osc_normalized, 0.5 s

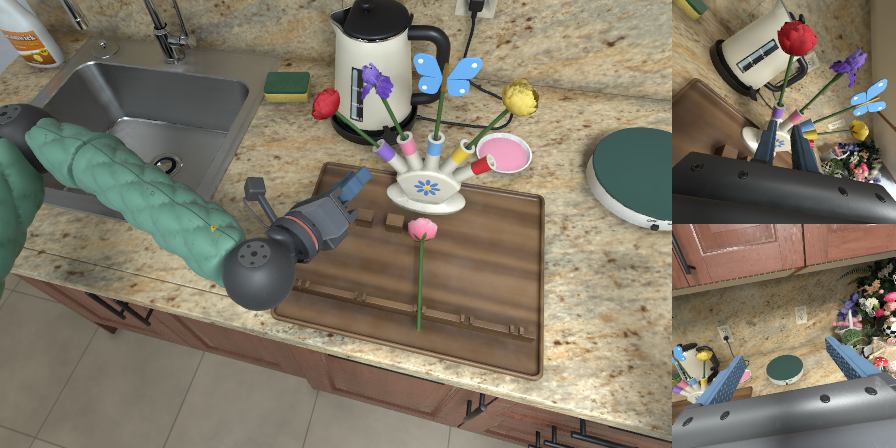R 537 -553 354, 100 2 -7, 3 -100 7, 110. L 659 -51 138, 96 -26 -15, -7 -68 73, 20. Camera 296 -197 631, 48 25 -84, 36 -93 -7

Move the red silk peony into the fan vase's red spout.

[-0.001, 0.002, 0.002, 0.000, 0.000, 0.000, -1.00, 0.114, 0.087, 0.067, 0.056, -0.311, 0.394, 0.64]
